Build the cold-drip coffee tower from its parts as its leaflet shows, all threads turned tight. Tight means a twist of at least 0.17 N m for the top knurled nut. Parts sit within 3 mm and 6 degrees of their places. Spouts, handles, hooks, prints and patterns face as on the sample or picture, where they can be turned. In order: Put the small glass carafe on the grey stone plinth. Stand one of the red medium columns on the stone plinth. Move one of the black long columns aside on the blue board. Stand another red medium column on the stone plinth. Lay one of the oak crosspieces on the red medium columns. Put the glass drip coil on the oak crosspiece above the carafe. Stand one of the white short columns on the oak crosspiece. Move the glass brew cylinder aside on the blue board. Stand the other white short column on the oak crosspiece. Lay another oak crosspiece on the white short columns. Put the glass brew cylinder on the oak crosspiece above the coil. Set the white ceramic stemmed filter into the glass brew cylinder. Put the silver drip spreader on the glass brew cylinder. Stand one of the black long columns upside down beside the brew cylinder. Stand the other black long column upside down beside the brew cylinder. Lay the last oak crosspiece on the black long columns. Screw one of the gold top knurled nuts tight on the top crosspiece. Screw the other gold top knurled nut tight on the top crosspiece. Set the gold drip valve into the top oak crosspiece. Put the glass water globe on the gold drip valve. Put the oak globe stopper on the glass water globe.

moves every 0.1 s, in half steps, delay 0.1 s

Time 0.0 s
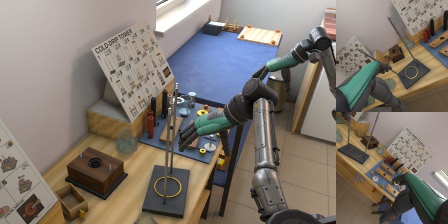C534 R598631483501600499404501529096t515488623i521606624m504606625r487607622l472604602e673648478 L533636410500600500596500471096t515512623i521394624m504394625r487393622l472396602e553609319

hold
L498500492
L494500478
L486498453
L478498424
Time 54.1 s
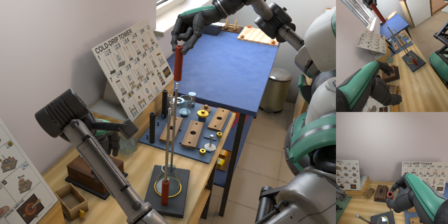C534 R514582446465582456422501563007t515530624i516560625m507544563r490542556l478541551e596580514 L473621376499600500480500402065t515494624i524414625m506413626r490460566l479461560e523611310

hold
R500500500
R500502500
R500506500502500499500
R500512500
R500514500
R500516500501500502500
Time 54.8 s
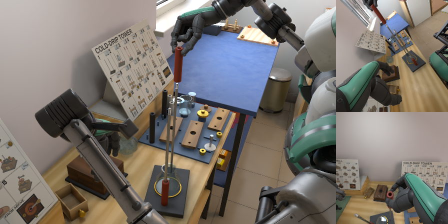C534 R514583446465583456422501563007t515530624i516560625m507544563r490542556l478541551e596580514 L473621376499600500480500402065t515494624i524414625m506413626r490460566l479461560e523611310

R501522502
R501532502
R500550500
R500570500
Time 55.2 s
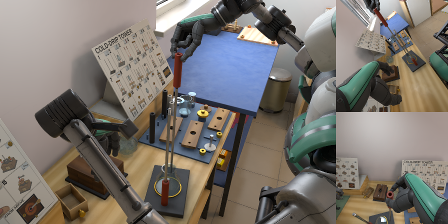C534 R514588446464583457422500563007t515530624i516560625m507544563r490542556l478541551e597583515 L473621376499600500480500402065t515494624i524414625m506413626r490460566l479461560e523611310

R500584500
R501592502e514536510
R502594499e516530511
R503594501
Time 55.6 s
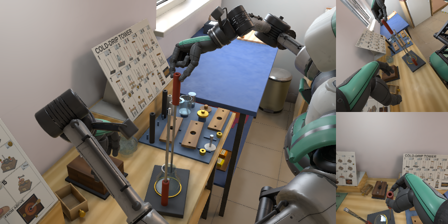C534 R514604446465583457422500563007t515530624i516560625m507544563r490542556l478541551e599590517 L473621376499600500480500402065t515494624i524414625m506413626r490460566l479461560e523611310

R500594500
R500596500
R502596499
R503596501
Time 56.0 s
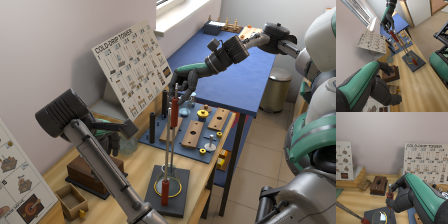C534 R514624446465583456422500563007t516530624i516560625m507544563r490542556l478541551e602598519 L473621376499600500480500402065t515494624i524414625m506413626r490460566l479461560e523611310

R501596502e507536500
R501594502
R500594500
R502596499
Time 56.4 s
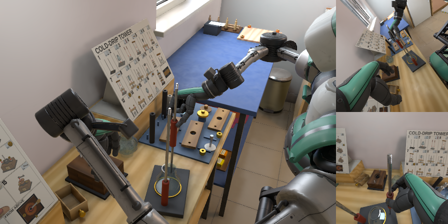C534 R514644446464582456422500563007t516530624i516560625m507544563r490542556l478541551e603606519 L473621376499600500480500402065t515494624i524414625m506413626r490460566l479461560e523611310

R502594499e501538494
R501588502e500534493
R501576502e500530493
R503560501
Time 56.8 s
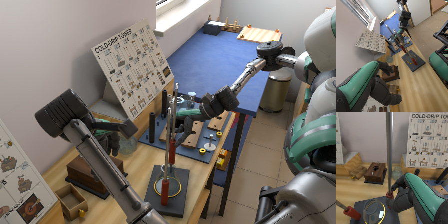C534 R514663446464582456422500563007t516530624i516560625m507544563r490542556l478541551e604615518 L473621376499600500480500402065t515494624i524414625m506413626r490460566l479461560e523611310

R502538499
R502522499
R501510502
R501504502
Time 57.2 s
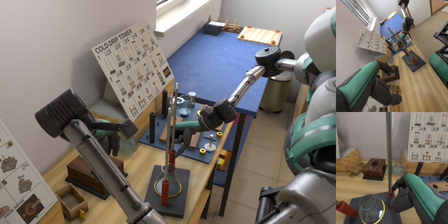C534 R514673446464582456422500563007t516530624i516560625m507544563r490542556l478541551e604619517 L473621376499600500480500402065t515494624i524414625m506413626r490460566l479461560e523611310

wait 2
Rt500507499i501493498
R500500500t499500500i500499500
R500498500t500499500i500501500
Rt500499500i500502500
R502496503t500498500i500502500
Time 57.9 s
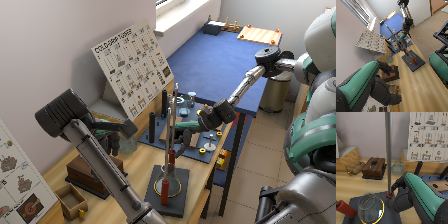C534 R514673446464582456422500563010t516528624i516562626m507544563r490542556l478541551e604619517 L473621376499600500480500402065t515494624i524414625m506413626r490460566l479461560e523611310

R507494507t500497500i500502500
R517492515t500492500i500509500m500500502r500500503l500500502
R525492522t500495500m500499507r500499504l500499503
R539488525i499506500m500499509r501497504l501498506
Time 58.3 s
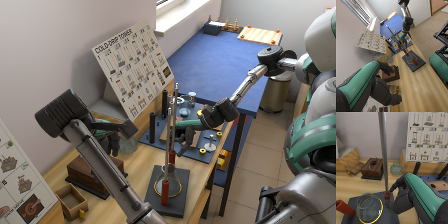C534 R517672448464582456423500563018t516523624i516568626m507544565r490542558l478541552e606618518 L473621376499600500480500402065t515494624i524414625m506413626r490460566l479461560e523611310

R548486524r500499505
R549486519m499500504r500500504l500500503
R542488511t499500500r500501503l500500502
R528492506r500500502l500500502
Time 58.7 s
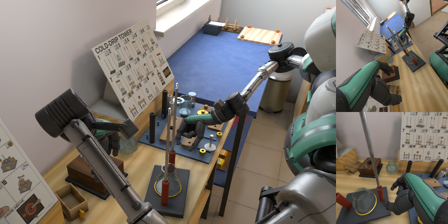C534 R526669452464582456423500563021t516522624i515572626m506543573r490540564l478540557e617616521 L473621376499600500480500402065t515494624i524414625m506413626r490460566l479461560e523611310

R514496503r500500502
hold
R502500499m500501501
hold
hold
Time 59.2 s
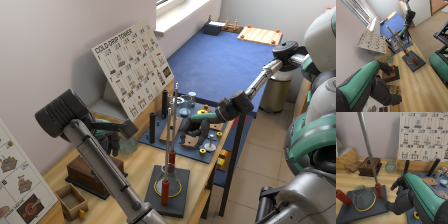C534 R529669453464582456423500563021t515522624i515572626m506543574r490540566l478539559e621615522 L473621376499600500480500402065t515494624i524414625m506413626r490460566l479461560e523611310

Rt500499500i500502500m500500501
Rt500492501i501510501m500501511
Rt500480501i503521501m499513533
Rt500472500i506526500m499543547
Rt500475497i506519498m499557536
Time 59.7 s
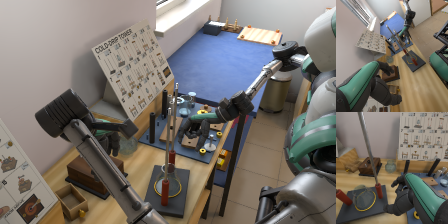C534 R529669453464582456423500563046t515508626i517589627m505549599r490540566l478539559e621615522 L473621376499600500480500402065t515494624i524414625m506413626r490460566l479461560e523611310

Ri506513497m501543515
Rm502525501
Rt500498500
Rt501499500
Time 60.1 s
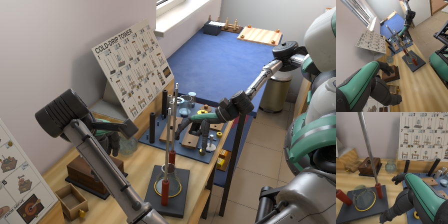C534 R529669453464582456422500563096t515489623i524606624m506604625r490540566l478539559e621615522 L473621376499600500480500402065t515494624i524414625m506413626r490460566l479461560e523611310

Rt500499500m500501500
R499500506502498499500t500511501i500490501m500493500
R497502514503498498500t500516501i500484501m500487500
R492506529508494495500t500514501i500486501m500487501e505484504
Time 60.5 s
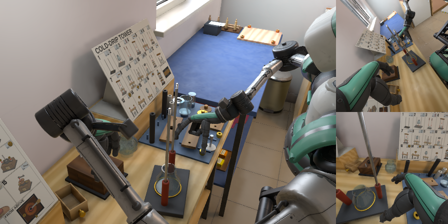C534 R528669454465583456422500563091t515494624i524599625m507602625r490540566l478539559e621614522 L473621376499600500480500402065t515494624i524414625m506413626r490460566l479461560e523611310

R488512548516490492500t500504500i500494500m500494500e505478504
R481518568521486489500t500503500i500497500m500495500
R477524583526484486500t500505500m500499500
R475524591528482485500t500510500i500496500m500497500r500500499l501500499
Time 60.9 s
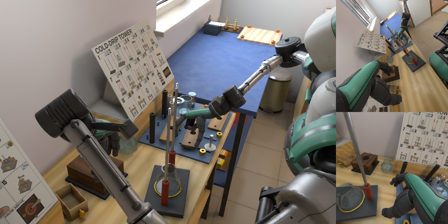C534 R526672465474590464417498556071t515504624i524589625m506591625r490540566l478539559e622611523 L473621376499600500480500402065t515494624i524414625m506413626r490460566l479461560e523611310

R474524594530480484500t500501500i500499500m500499500r500500501l501500500
R474526594530480484500t500497500i500501500m500498500r500500501
R474526594531480485500l500500501
R476526593531480485500e478488499
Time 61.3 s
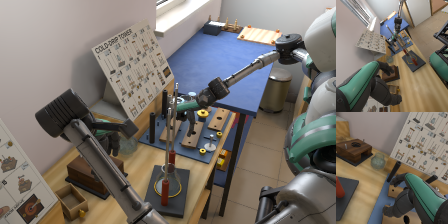C534 R521678485489597481410498543067t515507624i524588625m506589625r490540566l479539559e621608523 L473621376499600500480500402065t515494624i524414625m506413626r490460566l479461560e523611310

R476526590531482485500e473488498
R477528580526484486500
R481530568523486488500
R487528551516488492500
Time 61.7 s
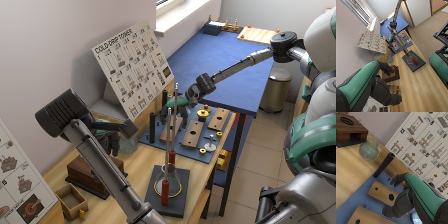C534 R516684503501600500405501531069t515505624i524589625m506589625r490540566l479539560e616606523 L473621376499600500480500402065t515494624i524414625m506413626r490460566l479461560e523611310

R493522530510494496500
R499516513506498499500
R499510503
hold
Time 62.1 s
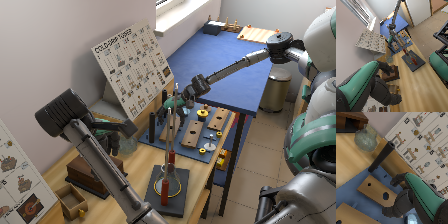C534 R515689509503600506404502527069t515505624i524589625m506589625r490540566l479539560e613607522 L473621376499600500480500402065t515494624i524414625m506413626r490460566l479461560e523611310

hold
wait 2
R502502499
R502504499
R500512500
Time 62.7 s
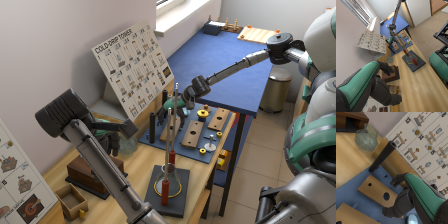C534 R515689509503600507404501527069t515505624i524589625m506589625r490540566l479539560e613607522 L473621376499600500480500402065t515494624i524414625m506413626r490460566l479461560e523611310

R500518500
R502522499
R502520499
R500512500
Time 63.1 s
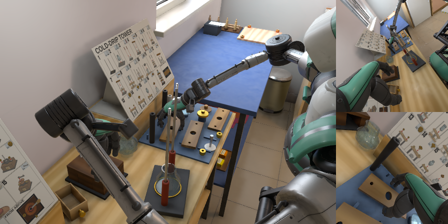C534 R515692509503600507404501527069t515505624i524589625m506589625r490540566l479539560e612609521 L473621376499600500480500402065t515494624i524414625m506413626r490460566l479461560e523611310

R500506500
R500502500
hold
hold
